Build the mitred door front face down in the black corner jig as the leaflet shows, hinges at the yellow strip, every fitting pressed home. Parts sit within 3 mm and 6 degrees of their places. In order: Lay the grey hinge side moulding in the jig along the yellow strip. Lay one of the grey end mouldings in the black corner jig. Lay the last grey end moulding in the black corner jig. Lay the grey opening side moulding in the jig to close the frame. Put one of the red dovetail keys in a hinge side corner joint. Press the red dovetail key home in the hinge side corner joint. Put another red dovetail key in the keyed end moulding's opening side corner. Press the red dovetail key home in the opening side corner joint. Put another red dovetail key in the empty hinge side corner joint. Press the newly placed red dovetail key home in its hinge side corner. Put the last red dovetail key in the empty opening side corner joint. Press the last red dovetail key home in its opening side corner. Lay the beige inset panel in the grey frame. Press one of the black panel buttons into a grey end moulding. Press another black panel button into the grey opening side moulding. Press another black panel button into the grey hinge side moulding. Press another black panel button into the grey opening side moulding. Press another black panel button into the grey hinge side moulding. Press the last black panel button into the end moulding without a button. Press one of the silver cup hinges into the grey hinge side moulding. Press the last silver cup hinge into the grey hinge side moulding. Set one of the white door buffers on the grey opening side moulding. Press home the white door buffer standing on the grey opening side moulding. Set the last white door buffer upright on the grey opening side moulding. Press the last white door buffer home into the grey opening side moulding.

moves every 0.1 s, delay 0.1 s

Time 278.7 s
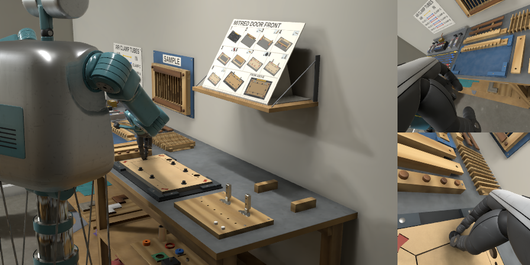C514 R443650761499600500535500594002t516534625i516557626m506546562e459592670 L346579768500600500482500402021t516478606i517428608m507456574e274554724

R476483486t500494500i499507500m500499504
R474483485i499507500m500500505
R479483487m500499505
R488488493m500499506
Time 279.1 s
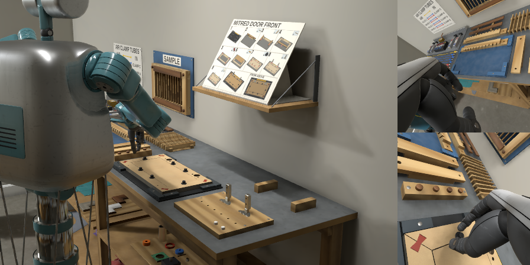C514 R434643756499600500535500594010t516529625i515563626m506545566e461593668 L346579768500600500482500402021t516478606i517428608m507456574e274554724

Rm500500504
Rm500501503
Rm500500502
Rm500500502
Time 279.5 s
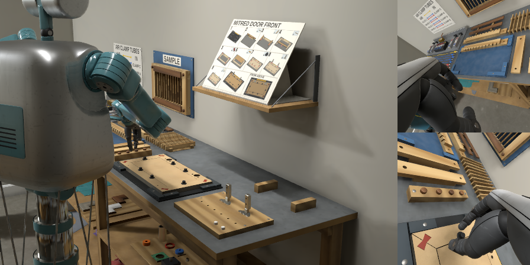C514 R432641755499600500535501594012t516528625i515565626m507545571e461593668 L346579768500600500482500402021t516478606i517428608m507456574e274554724

R501499499
R504499496500502501500m500500502
R511500491500505503500e504509489
R520500485500508505500e506516481
R531499477499511505500m500499501e508521473
